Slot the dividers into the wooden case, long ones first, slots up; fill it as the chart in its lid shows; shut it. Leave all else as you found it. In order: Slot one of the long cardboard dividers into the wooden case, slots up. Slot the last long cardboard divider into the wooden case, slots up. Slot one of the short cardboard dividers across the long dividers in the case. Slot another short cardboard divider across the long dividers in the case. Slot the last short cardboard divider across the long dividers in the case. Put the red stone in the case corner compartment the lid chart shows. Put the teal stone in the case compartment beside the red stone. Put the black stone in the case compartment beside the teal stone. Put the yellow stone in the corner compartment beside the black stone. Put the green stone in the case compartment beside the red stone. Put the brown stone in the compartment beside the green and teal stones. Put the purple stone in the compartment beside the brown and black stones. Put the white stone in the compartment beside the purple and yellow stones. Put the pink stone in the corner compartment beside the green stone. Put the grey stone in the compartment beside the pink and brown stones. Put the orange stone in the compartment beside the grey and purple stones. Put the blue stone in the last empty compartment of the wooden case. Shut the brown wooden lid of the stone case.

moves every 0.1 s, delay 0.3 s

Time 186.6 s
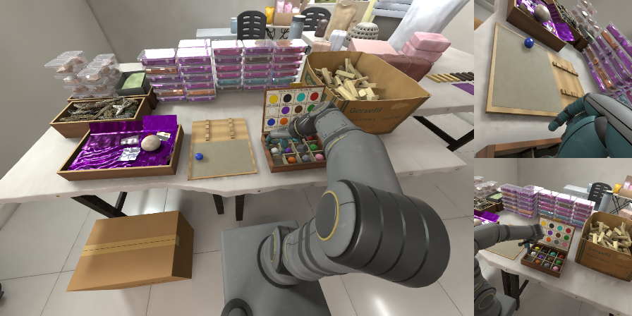C551 R535608350500600500421500561025t513513604i513565606m505537561e536543263

R425502503
R425501504
R424501504
R424501504
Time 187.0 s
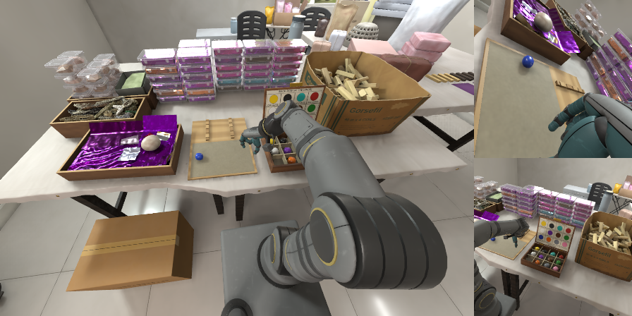C552 R511613348500600500421501561025t513513604i513565605m505537562e535547259

R425502503
R429505503
R435510503
R452516502
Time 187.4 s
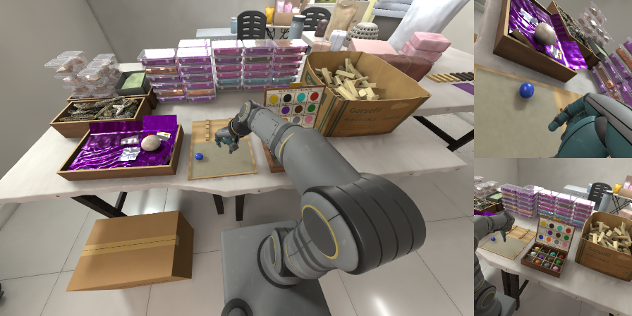C552 R488613349501600500421501561025t513513604i513565605m505537562e534547264

R470519502
R486515501
hold
hold
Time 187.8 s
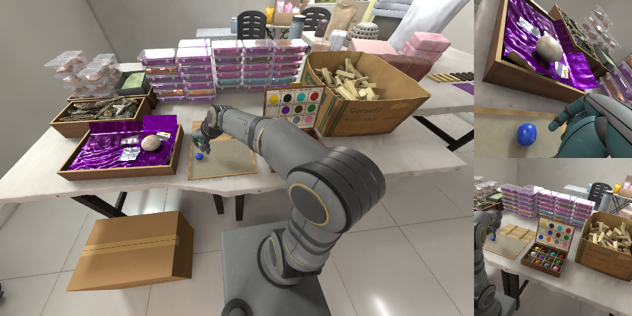C552 R467616350501600500421501561025t513513604i513565605m505537562e532548274

hold
hold
hold
hold
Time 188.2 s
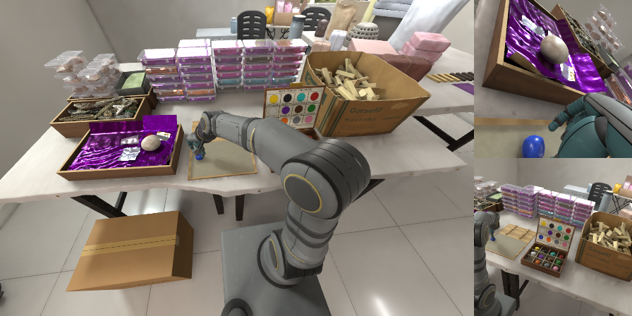C552 R464620350500600500421500561025t513513604i513565605m505537562e531549277

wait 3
R502507501
R502515501t500503500i500497500
R502520501t500505500i500495500
R501520501i500495500
R500514500t500504500i500495500
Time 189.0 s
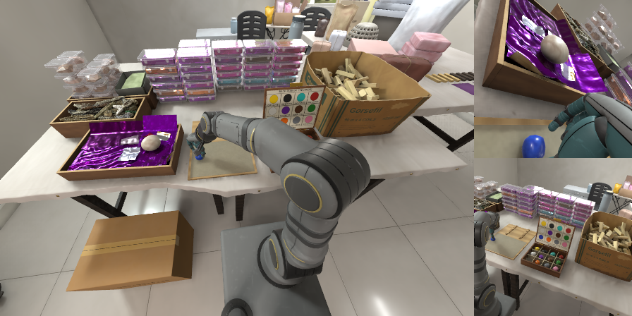C552 R464620350500600500421500561025t513513604i513565605m505537562e531549277

Rt500503500i500495500
Rt500499500i500499500
R501501500t500503500i500495499
Rt501508499i501491498m500500497
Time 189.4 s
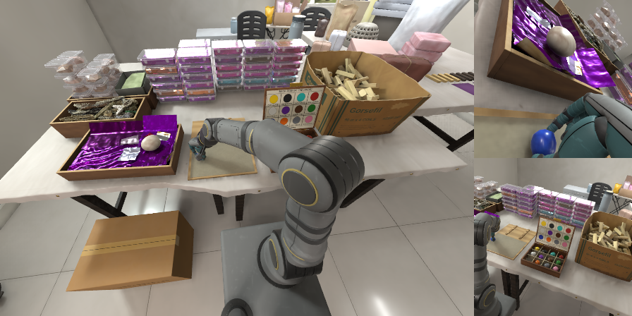C552 R464626350500600500421500561018t513518604i513560606m505537562e531549279

hold
R501499501t501509498i501491498
R501493501m500500497
R501484500
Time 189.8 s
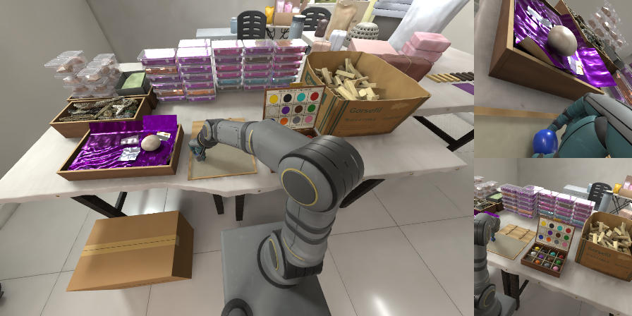C552 R464626350500600500421500561017t513518604i513559605m505537560e531549280

R504467500t500508499m500500497
R510455499
R527457498i501491498m500500498
R546468497
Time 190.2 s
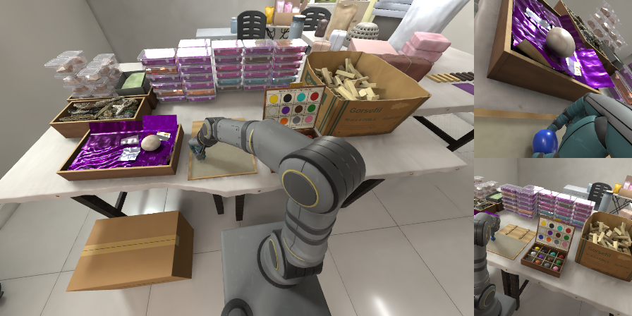C552 R464624350500600500421500561016t513519604i513559605m505537557e531549279

R561482496m500500498
R569492495
R571497495
R572499494m500501499
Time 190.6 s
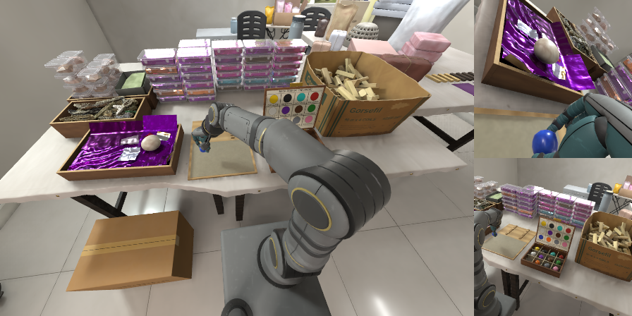C552 R472612350500600500421500561017t513518605i513559605m505537555e533548271

R573500494
R573500494
R573501495
R573501495
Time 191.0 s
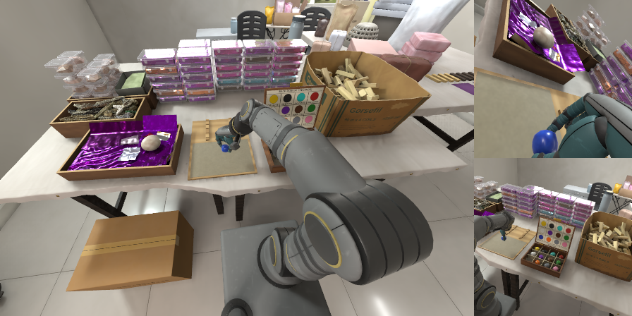C552 R494611348500600500421499561017t512518605i513559605m505537553e535547261

R573501495
R573501494
R571502495
R566505495
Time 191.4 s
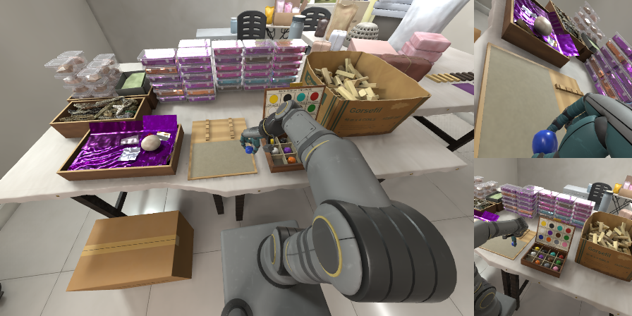C552 R516611346499600500421499561017t512518605i513558605m505538553e536548256

R551510496
R534513498
R518511499
hold
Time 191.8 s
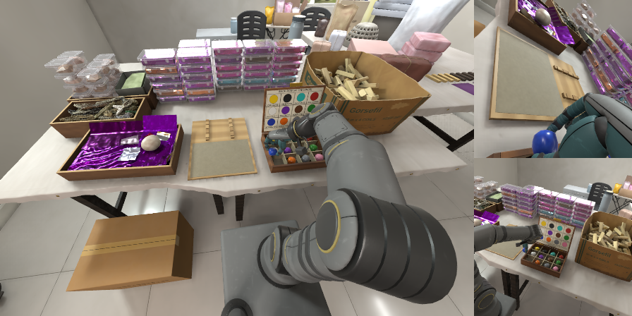C552 R538612344499600500421499561017t512518605i513558605m505538553e537547258

R503503500500500499500
hold
hold
hold
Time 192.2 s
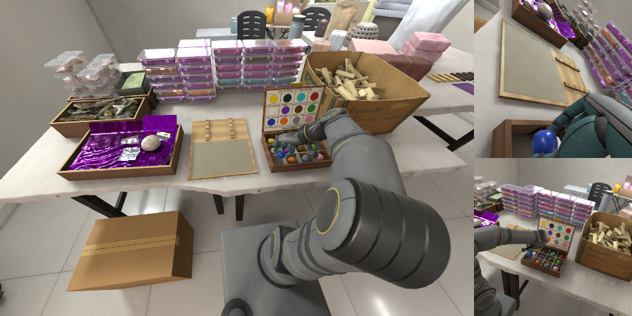C552 R544615344500600500421500561017t512518605i513558605m505538553e538547261

hold
hold
hold
R499500501
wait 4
R500506501
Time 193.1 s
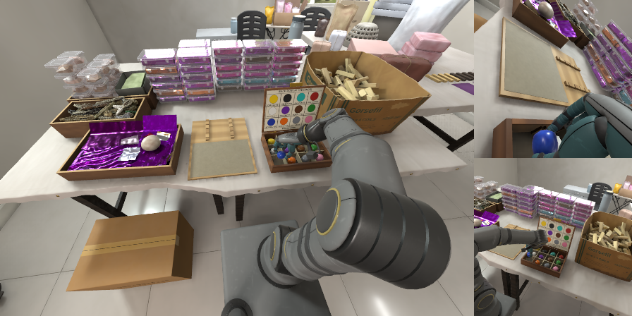C552 R544615344500600500421500561017t512518605i513558605m505538553e538547261

R501514501
R501522501
R501526500
R500524500
R500520500t501507499i501494499
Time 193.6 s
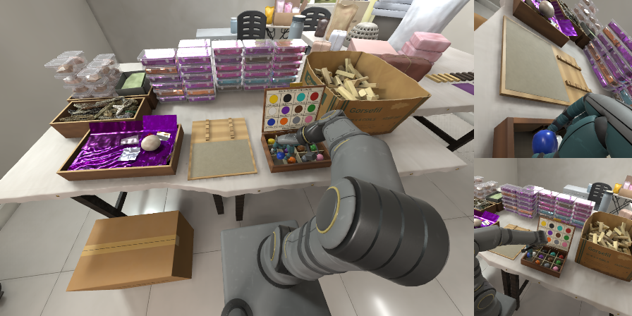C552 R544618344500600500421500561017t512518605i513558605m505538553e538547261

R500513500t500502500i500498500
R500508501t500499500i500501500
Rt500499500i500501500
Rt500498500i500501500
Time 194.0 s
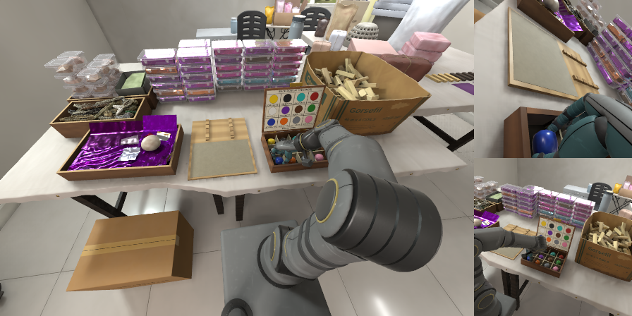C552 R544625344500600500421500561017t513518605i513559605m505538553e539547264

hold
hold
R500493500
R501482500500500501500t500496500i500503500
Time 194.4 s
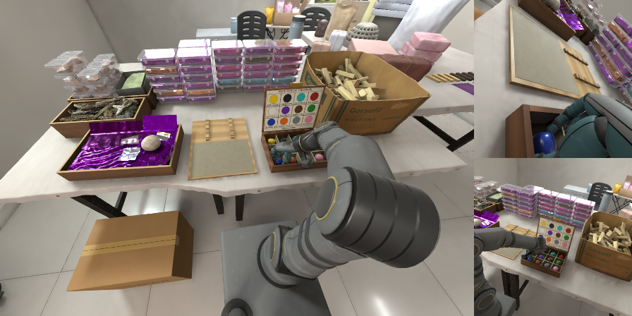C552 R544626344500600500421500561018t512518605i513559605m505538553e539547265

R503463500502503502500
R505445500505506504500t500499500m500499502
R508432500507509505500t501501500m500499505
R509425499508510507500e490502474
R510423500509511507500i500499500m500500505
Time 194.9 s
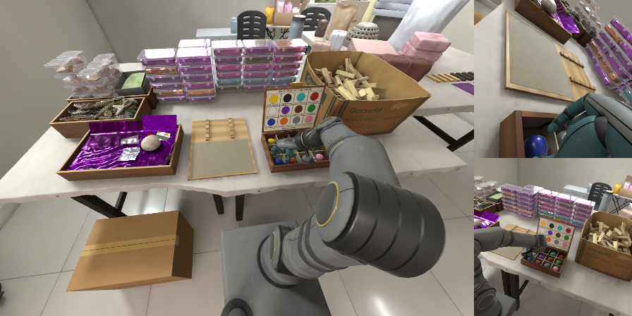C552 R544620344499600501422499562022t512515605i513562606m505538553e539547263

R511422502509512508500t500501500m500500505
R512424509510512508500
R514427518510512508500
R515436533510512507500
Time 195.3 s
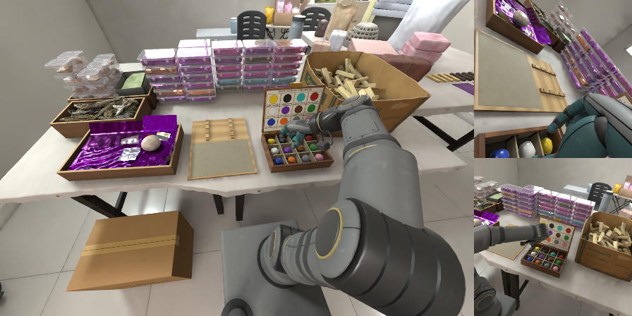C551 R544596347494599509428490568021t513516605i513562606m505537558e535544257

R515447548510512507500
R515463562510512507500
R515477571510512508500
R515488576510512508500
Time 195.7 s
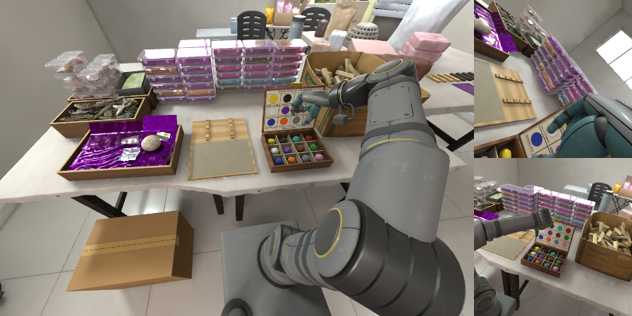C551 R549571353488597522440475576020t513517605i513561605m505537562e534544257

R515494578510512508500
R514498578511512507500
R512501574510512507500
R509506562509510506500
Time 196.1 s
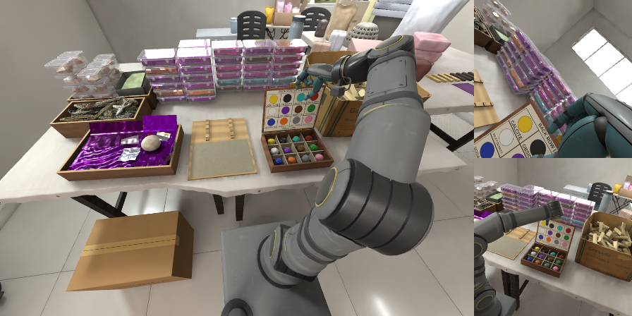C551 R553563374483593533452464580020t513517605i513561606m505537562e539543270

R505510546507508505500
R502510528
hold
hold
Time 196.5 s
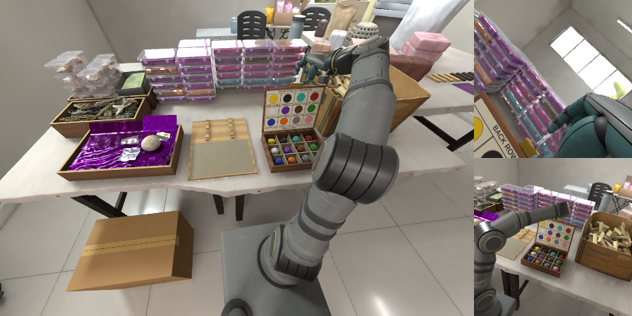C551 R556562394481589542463454581020t513517605i513561606m505537562e542546285

hold
hold
hold
R501506499
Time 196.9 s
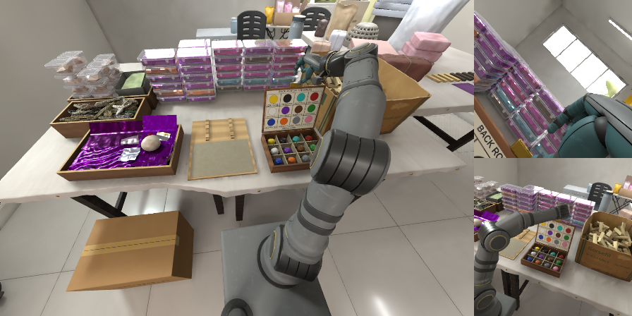C551 R556564401481586546467450580020t513517605i513561606m505537562e543547289

R501513497t500501500i500499500
R501519495
R501522494i500499500
R501520493t500501500
R502516492t500503500i500498500
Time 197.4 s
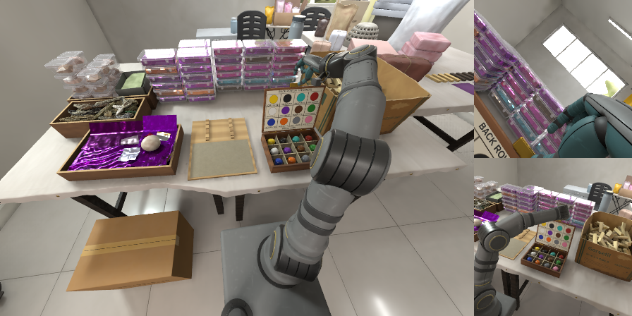C551 R556566400481586547468450580019t513517605i513561606m505537562e543547289

R502508484501499500500t500504499i500496499
R504501475501498500500t500502500i500498500
R506497462502497501500t500502500i500497500
R507497452502496501500t500505499i500494499m500500498
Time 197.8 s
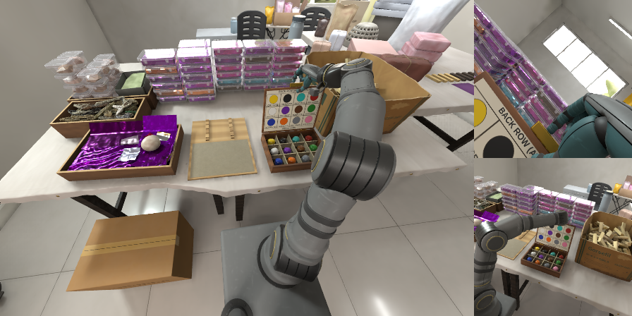C551 R557572398481586547468450580018t513518605i513560606m505537562e543546286

R508500446503495502500t500507498i501492498m500500497
R508505444503494501500
R508511444503494502500t500505499i500495499m500500497
R508517445503494501500
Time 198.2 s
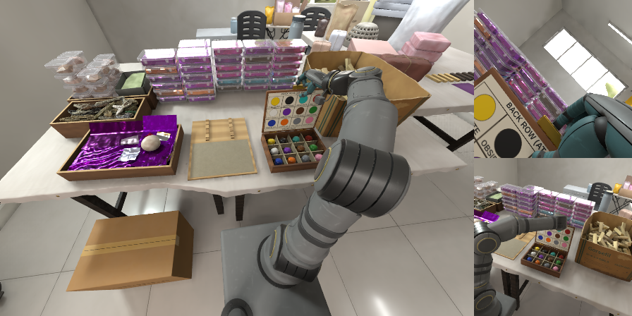C551 R558572389479585548466448578012t513522604i513557605m505537562e541544279

R507522447503495502500m500500497
R507527449502495502500t500502500i500498500
R507532452502495502500t500500501i500500501m499500500
R507537455502494502500t500495501i500505501m500500504
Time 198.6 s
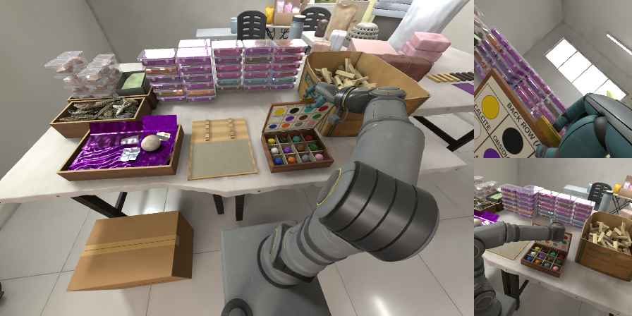C551 R561575371475583550462444574003t513528603i513550604m506537558e538543268

R506542459502494502500t499492501i499508501m500500504
R505545463502494502500t499492501i499507501
R505546469502495502500m500500502
R504544474502496501500m500500502
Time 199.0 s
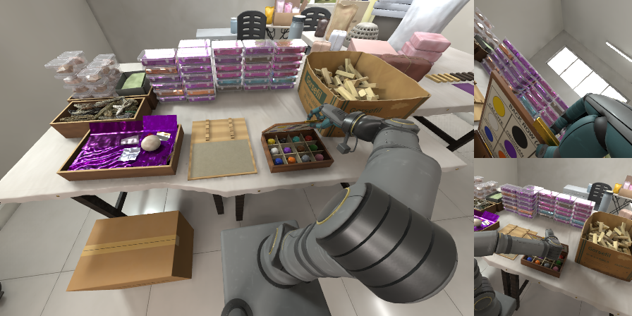C551 R563584356471581551460441570003t513528603i513551605m505536557e536543261

R503541480502496501500i500501500
R502537485502496501500m500500502
R502533490t501500500
R502528494501497501500
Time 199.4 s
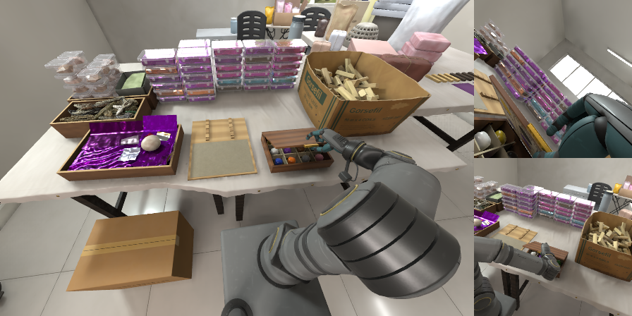C551 R564597345467579552457438566014t512520604i513558605m505536561e538543263

R501523497
R501518499t500501500
R500514500500499500500
R500511500500499500500
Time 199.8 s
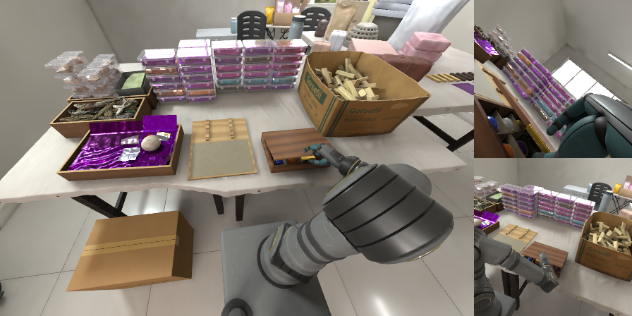C551 R565608341464577552456436563015t513520604i513558605m505536563e542543269

R500509500
R501507500t500502500
R501505501
R500504501t499502500
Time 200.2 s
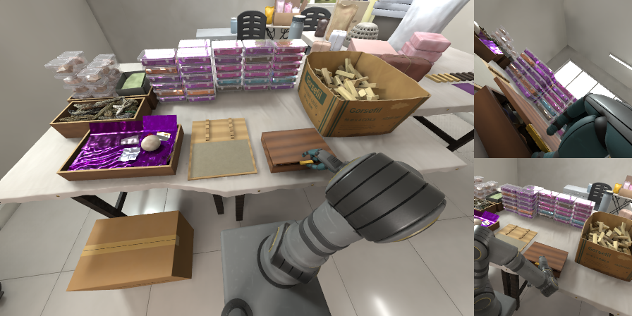C551 R565613341463577552455436562015t513520605i513558605m505536563e544544273

R500504501500499500500
hold
R500504501
R500503501
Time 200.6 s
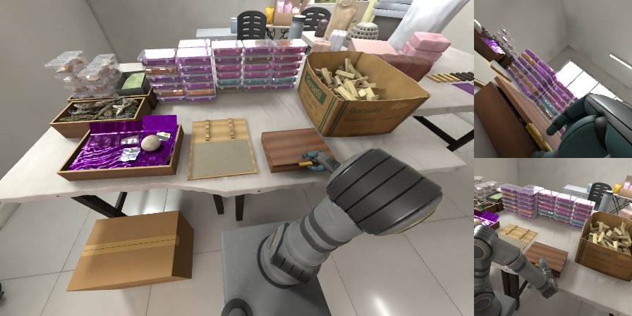C551 R565615341463577552455436562014t513520605i513558605m505536563e545544275

R500503501
R500503501
hold
Rt500501499
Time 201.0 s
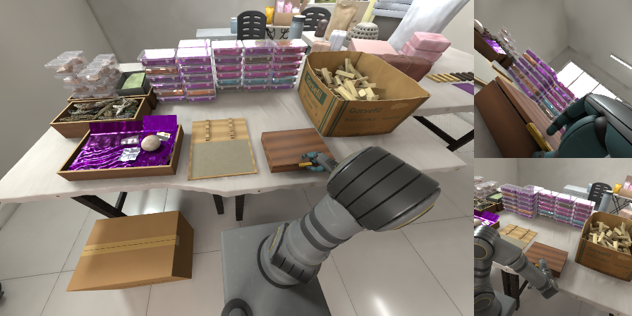C551 R565616341462577552454436562014t513521605i513558605m505536563e546545276

hold
Rt500499500
hold
hold
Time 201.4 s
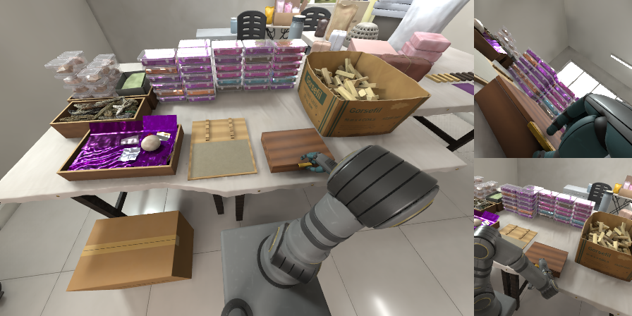C551 R565617341462577552454436562013t513522604i513558605m505536563e546545277

R503500496t500498500i500501500
R506500491t500497500i500502500
R511497485t500496500i500504500
R516493482t500498500i500502500
R521483482t500494500i500506500
R525473485t500498500i500502500
R526460491t501493500i500506500
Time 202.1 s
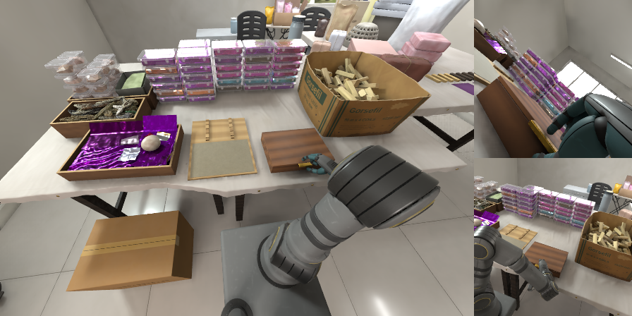C551 R566617339462577552454436562018t512518604i513560605m505536563e547545277

R524452496t501498500i500501500
R519450500t500493500i500506500
R514454501t500493500i500507500
R509468501
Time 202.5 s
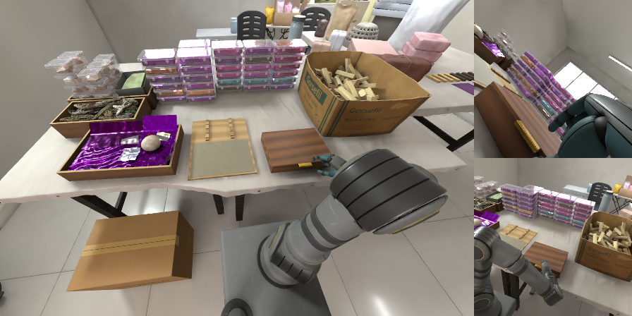C551 R573610334462577552454436562024t512514604i513565606m505536563e546544274

R505482501
hold
hold
hold
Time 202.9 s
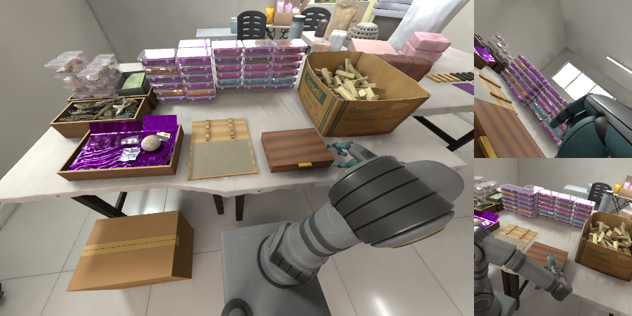C551 R578596333462577551454436562035t513506605i513572606m505536563e544544271

hold
hold
hold
hold
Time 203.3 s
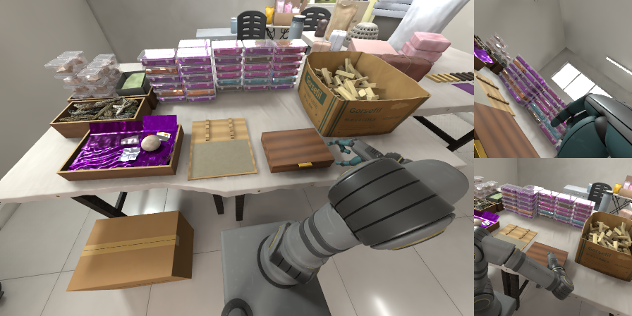C551 R579594333462577552454436562037t513505604i513573606m505536563e544544271

hold
hold
hold
hold
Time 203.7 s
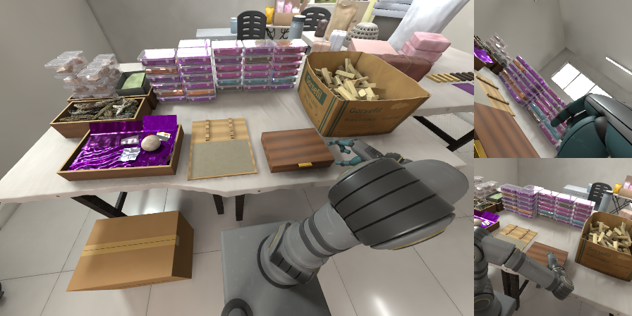C551 R579595333462577552454436562037t513505604i513573606m505536563e544544271

hold
hold
hold
hold
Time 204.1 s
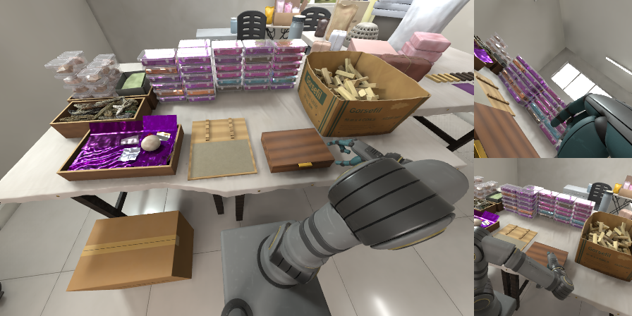C551 R579595333462577552454436562037t513505604i513573606m505536563e544544271

done
